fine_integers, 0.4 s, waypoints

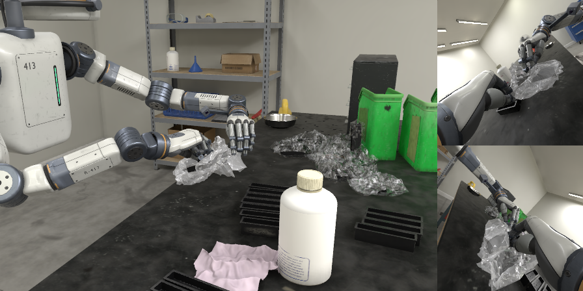R 485 122 93, 33 53 -78, 33 71 62, 0, tips 3 53 121, 23 52 122, 7 65 127, -10 43 56, -22 42 51. L 540 222 94, 23 -56 -79, -30 74 -61, 0, tips 14 -46 125, 19 -58 127, 3 -45 124, -12 -47 122, -28 -49 110. Camera 890 -741 425, -37 88 -29, 92 38 -1
48491,12195,9340,6329,27102,9261,0,293,5330,12057,2277,5195,12241,705,6494,12720,-984,4303,5574,-2157,4175,5120,54022,22212,9363,-5517,28065,-9494,0,1394,-4563,12479,1872,-5812,12702,349,-4474,12428,-1245,-4687,12175,-2782,-4895,10955

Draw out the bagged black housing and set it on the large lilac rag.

48531,12179,6508,6339,27106,9257,12,1673,6892,11504,2182,4902,12143,584,4836,12029,-995,4326,5531,-2118,4174,5129,54047,22233,6606,-5523,28064,-9491,0,1726,-6803,11627,2003,-4054,12125,472,-4126,12260,-1241,-4764,12167,-2769,-4935,10954
